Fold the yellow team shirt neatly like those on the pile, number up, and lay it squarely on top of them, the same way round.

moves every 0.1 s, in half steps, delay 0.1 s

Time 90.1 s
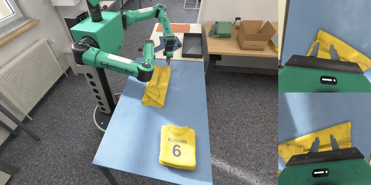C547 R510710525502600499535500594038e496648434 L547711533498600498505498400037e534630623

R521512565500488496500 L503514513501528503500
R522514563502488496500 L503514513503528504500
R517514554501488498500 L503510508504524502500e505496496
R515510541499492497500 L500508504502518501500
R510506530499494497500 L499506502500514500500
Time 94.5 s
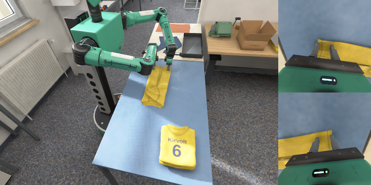C547 R518727542505600499523500597038e497655454 L549728535495600501477500403037e536636618

L498504499
R498504499
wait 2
R498504499500500500490 L497502501500500500492
R498504499500500500490 L497504501
L498504499
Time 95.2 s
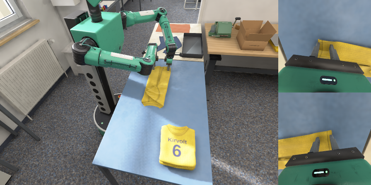C547 R518727542505600499523500597029e497655454 L549728535495600501477500403030e536636618

hold
R497506496500500500493 L498504499500500500492
hold
R498504499
hold
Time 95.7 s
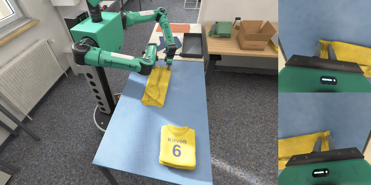C547 R518727542505600499523500597023e497655454 L549728535495600501477500403022e536636618

R499504497500500500490 L496504500500500500492
hold
hold
hold
R498504499498502499495 L498504499500500500492
L498504499502500501492
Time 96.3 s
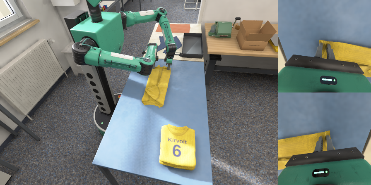C547 R518727542505600499523500597009e497655454 L549728535495600501477500403007e536636618

hold
R497506496 L497504501
hold
R499504497
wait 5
R498506499
hold
hold
L497506501
R497504496
L497504501
R499506497
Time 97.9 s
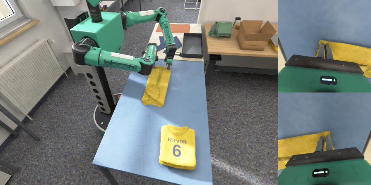C547 R518727542505600499524500597009e497655454 L549728535495600502477500403006e536636618

hold
hold
hold
R498504499
hold
hold
R499506497
hold
hold
hold
R498504499
L497506501
hold
R499506497
L497504501
hold
hold
R498504499
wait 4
R499506497
hold
hold
R499504497 L497506501
hold
R498506499
L497504501
hold
hold
hold
R499504497
hold
hold
hold
R498506499
hold
L497506501
hold
hold
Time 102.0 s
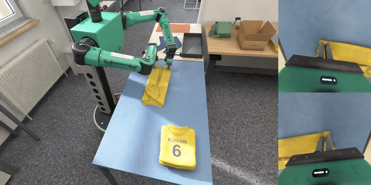C547 R518727542505600499524500597009e497655454 L549728535495600502477500403005e536636618

R499498497503498499500 L496498500
R497488496 L496488498501500498500
R497476496503500499495 L497476496503500499495
R496464495504500497500 L496462495503500499500
R495456493505500498500 L496454491504500497500
R495452488505500498500 L495450488505500498500e508478488
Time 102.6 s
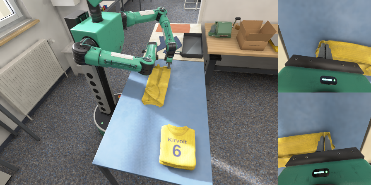C547 R517722542506600502522497597004e498651450 L549722535496600503477502403002e536633618

R495448484505500498500 L494448486507500499500e512474481
R494448481504500500500 L494448481505500498500
R492448476504500500500 L491448478505500498500
R491450473505500498500 L490448475507500499500
R492454471505502498500 L490452470507500499500
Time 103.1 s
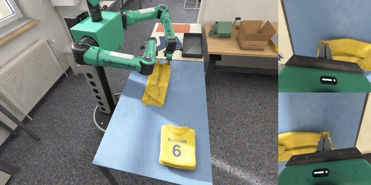C547 R516709537507600506522493597004e498646443 L548710531497600508477507403002e539628615

R490458470504500500500 L489458469505500498500
R491466473504500500500 L491466473
R494474477504500500500 L493472478503500499500
R495482484503500499500 L493480483
R494488490 L495488488503500499500
